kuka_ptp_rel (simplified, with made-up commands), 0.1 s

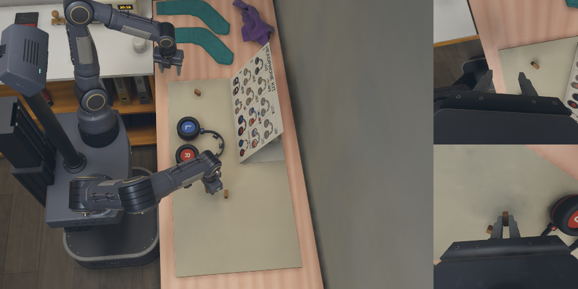R joints 4 38 20 98 -39 57 7, 478 -152 64, 0 0 -100, -50 87 0, 12. L joints 25 5 13 113 -24 60 -105, 360 331 143, 0 0 -100, 97 -26 0, 58. Torso joints 459. Base. Camera 441 -787 1706, 4 44 -90, 100 -8 1

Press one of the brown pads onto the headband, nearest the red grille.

R: PTP_REL {A1 -2.84, A2 2.52, A3 0.53, A4 -2.86, A5 -0.18, A6 1.48, A7 2.46}
R: GRIP(4.0)
L: PTP_REL {A1 0.00, A2 0.02, A3 0.00, A4 0.04, A5 -0.03, A6 -0.06, A7 0.03}
